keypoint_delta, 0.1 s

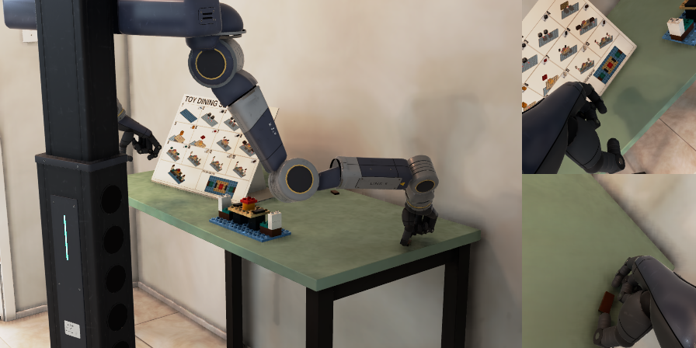R 351 648 1882, -16 99 7, 38 0 92, 26, tips 16 18 107, 16 76 107, 6 44 75, -10 40 66, -21 39 60. L -347 525 2239, 0 100 0, -93 0 -37, 25, tips 16 -19 106, 17 -75 108, 6 -43 74, -10 -40 66, -21 -39 60. Base. Camera 1413, 0 24 97, 100 1 0

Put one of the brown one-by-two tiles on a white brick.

R499503498498499498502499506t500500500i500501500m500501500r500500500l500500500 L500500500496500498504500501t500500501i500500500m500500500r500500500l500500500 B500500500
